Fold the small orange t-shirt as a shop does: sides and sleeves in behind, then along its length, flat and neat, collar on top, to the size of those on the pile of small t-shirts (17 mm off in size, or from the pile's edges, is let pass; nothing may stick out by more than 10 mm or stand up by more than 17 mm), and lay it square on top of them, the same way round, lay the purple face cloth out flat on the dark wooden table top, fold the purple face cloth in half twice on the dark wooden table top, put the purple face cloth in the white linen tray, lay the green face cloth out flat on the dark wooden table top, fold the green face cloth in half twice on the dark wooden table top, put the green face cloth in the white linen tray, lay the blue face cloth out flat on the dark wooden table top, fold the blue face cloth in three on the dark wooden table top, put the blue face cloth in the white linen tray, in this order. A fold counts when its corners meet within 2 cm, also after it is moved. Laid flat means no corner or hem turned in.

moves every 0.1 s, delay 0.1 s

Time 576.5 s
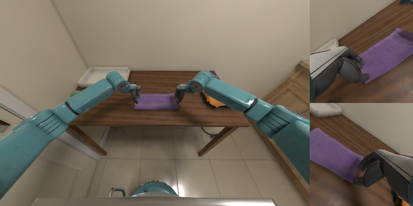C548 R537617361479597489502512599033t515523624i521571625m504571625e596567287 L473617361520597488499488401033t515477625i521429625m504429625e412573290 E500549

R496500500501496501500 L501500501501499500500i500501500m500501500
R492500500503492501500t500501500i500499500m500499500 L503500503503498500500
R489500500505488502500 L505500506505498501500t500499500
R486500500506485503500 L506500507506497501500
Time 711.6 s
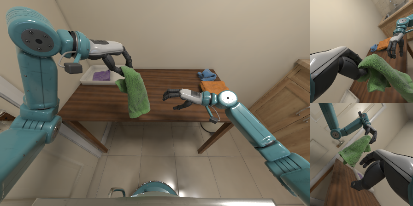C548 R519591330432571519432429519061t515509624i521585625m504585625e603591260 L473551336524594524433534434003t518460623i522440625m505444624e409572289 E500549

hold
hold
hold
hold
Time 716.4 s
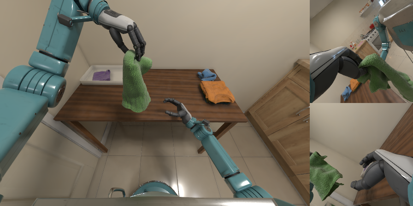C548 R516600333406466501501500600061t515509624i521585625m504585625e577610240 L484538336532594488412534533001t519459623i522441626m504445624e424544303 E500549

hold
hold
hold
hold
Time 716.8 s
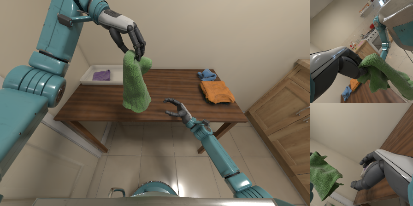C548 R516600333406466501501500600061t515509624i521585625m504585625e577610240 L484538336532594488412534533001t519459623i522441626m504445624e424544303 E500549

hold
hold
hold
hold
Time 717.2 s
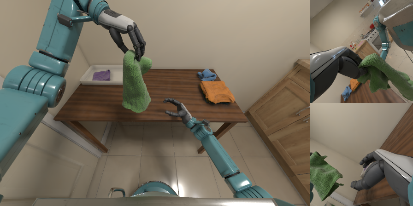C548 R516600333406466501501500600061t515509624i521585625m504585625e577610240 L484538336532594488412534533001t519459623i522441626m504445624e424544303 E500549

hold
hold
hold
hold
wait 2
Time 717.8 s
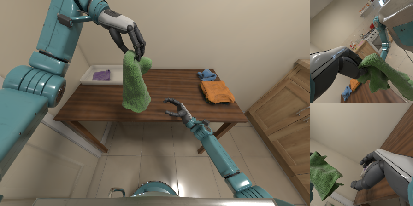C548 R516600333406466501501500600061t515509624i521585625m504585625e577610240 L484538336532594488412534533001t519459623i522441626m504445624e424544303 E500549

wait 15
R499501499t500502500i500498500
R494504497499500502500i500497500m500498500
R487508495498499505500
R479510492498498509500
R473510490497498512500
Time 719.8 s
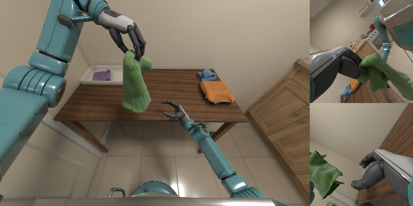C548 R511603332409459500499502600057t515511624i521583625m504583625e571611239 L484538336532594488412534533001t519459623i522441626m504445624e424544303 E500549

R471508491496498513500
R472505494496498512500
R473501497497499511500e475499503
R473496499498500509500e480498505
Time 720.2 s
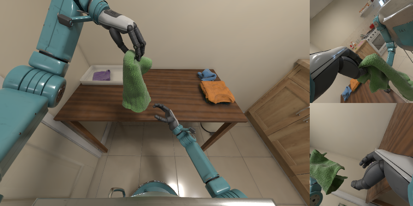C548 R500604329417444501496507600057t515511624i521583625m504583625e558612239 L484538336532594488412534533001t519459623i522441626m504445624e424544303 E500549

R474489500498500508500e486499505
R477484500498500507500e491499504
R482483500499500506500e496499504 L500500500
R486485500499500504500e498499504
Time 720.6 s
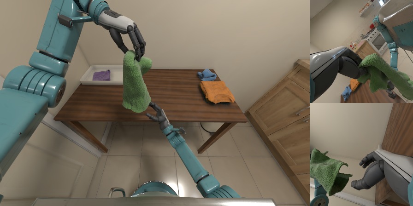C548 R491599329424435502495508600057t515511624i521583625m504583625e554612241 L484538336532594488412534533001t519459623i522441626m504445624e424544303 E500549

R493491500e499500502
R498496500500500501500
R500500500
hold
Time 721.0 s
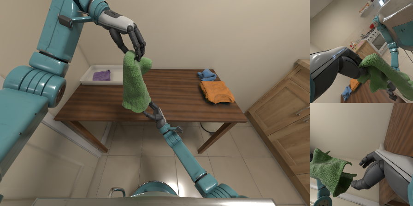C548 R489596329425433502495509600057t515511624i521583625m504583625e553611241 L484538336532594488412534533001t519459623i522441626m504445624e424544303 E500549

hold
R498497500t500505500i500495500m500495500e503500501
R494495500e503500503
R490492500t500501500i500500501m501500500e501500503
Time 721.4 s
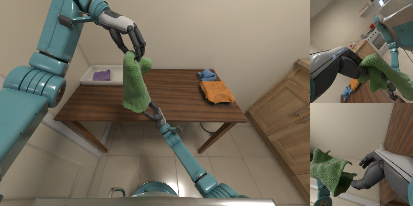C548 R488595329425433502495508600050t515514624i521579625m504580625e554611242 L484538336532594488412534533001t519459623i522441626m504445624e423544303 E500549

R488490500t500506500i500497500m500499500e498500502
R486488500t500501500i500498500m500498500e498499503
R486488500t500505500i500496500e498499504
R486488499t500499500i501500500e498498504
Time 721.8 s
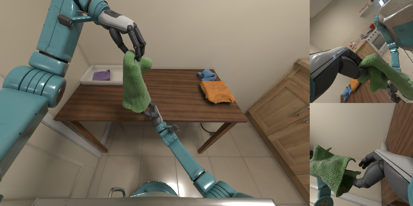C548 R483591329425433502495508600046t515517624i521577625m504579625e553611243 L484538336532594488412534533001t519459623i522441626m504445624e424544303 E500549

R487489499i500501500e497499503
R489491500e496499502
R492494500e496499501
R496496500
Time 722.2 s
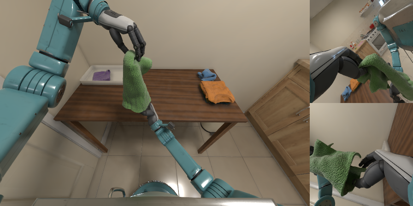C548 R478587329425433502495508600047t515516624i521578625m504578625e552611244 L484538336532594488412534533001t519459623i522441626m504445624e424544303 E500549

hold
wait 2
Rt500501500
Rt501506500i500496500m500498500
Rt500502500i500498500
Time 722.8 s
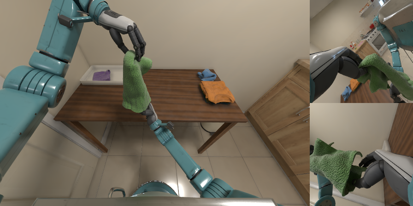C548 R477586329425433502495508600045t515517624i521577625m504577625e551611244 L484538336532594488412534533001t519459623i522441626m504445624e424544303 E500549

Rt500504500i500497500
Rt501511498i500493499m500496499
Rt500502500i500498500m500499500
Rt500505499i500496499m500497499
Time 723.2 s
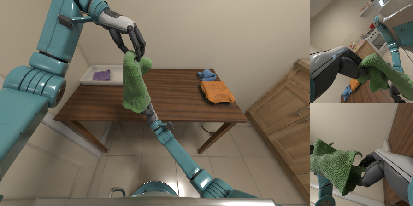C548 R477586329425433502495508600032t516525623i521571625m504574625e551611244 L484538336532594488412534533001t519459623i522441626m504445624e424544303 E500549

Rt499497501i500500501m500497501
Rt500504500i500497500m500499500
Rt500498501i500500501m500500501
Rt500499500m500499500
Rt500504499i500496499m500497499
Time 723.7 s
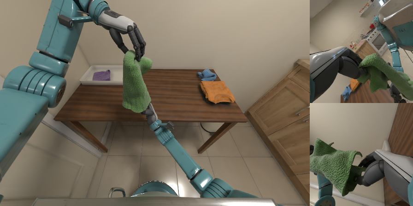C548 R477586329425433502495508600032t515524624i521570626m504572625e551611244 L484538336532594488412534533001t519459623i522441626m504445624e424544303 E500549

Rt500501500i500497500m500498500
Rt500502500i500497499
Rt500508499i500494499m500498500
Rt500499500i500499500m499500500
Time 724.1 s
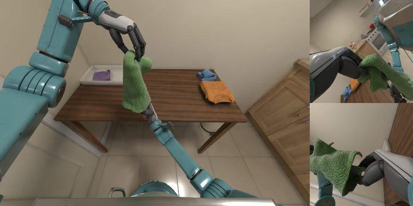C548 R477586329425433502495508600027t515527624i521566625m504570625e551611244 L484538336532594488412534533001t519459623i522441626m504445624e424544303 E500549

Rt500503500i500497500m500498500
Rt500498501i500501501
Rt500500501m500495500
Rt500503500i500498500m500498500
Rt501512497i500492498m500496499
